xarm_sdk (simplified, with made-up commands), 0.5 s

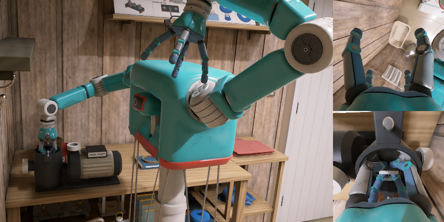R 405 -442 150, -1 0 -100, 66 -75 -1, 12, tips 0 -13 123, 13 0 122, 0 12 123, -12 0 123. L 175 330 633, 40 14 -91, -43 -84 -32, 126, tips 0 73 123, 73 0 123, 0 -73 123, -73 0 123. Base. Camera 485 1003 709, -39 -89 -23, -92 39 6
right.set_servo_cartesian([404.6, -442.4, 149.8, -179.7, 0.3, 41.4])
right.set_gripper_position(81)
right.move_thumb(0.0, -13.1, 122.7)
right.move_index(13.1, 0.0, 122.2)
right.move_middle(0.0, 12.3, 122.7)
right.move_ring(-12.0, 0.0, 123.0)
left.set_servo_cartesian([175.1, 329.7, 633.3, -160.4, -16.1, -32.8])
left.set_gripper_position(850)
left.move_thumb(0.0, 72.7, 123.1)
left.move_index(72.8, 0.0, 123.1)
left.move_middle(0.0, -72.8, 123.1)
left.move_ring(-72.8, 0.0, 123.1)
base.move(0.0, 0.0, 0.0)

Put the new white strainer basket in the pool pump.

right.set_servo_cartesian([403.2, -443.6, 184.4, -179.7, 0.1, 41.4])
right.set_gripper_position(315)
right.move_thumb(0.0, -31.6, 122.3)
right.move_index(31.9, 0.0, 123.0)
right.move_middle(0.0, 31.1, 122.4)
right.move_ring(-32.0, 0.0, 122.6)
left.set_servo_cartesian([176.2, 329.0, 633.4, -160.4, -16.0, -32.8])
base.move(0.1, 0.0, 0.0)
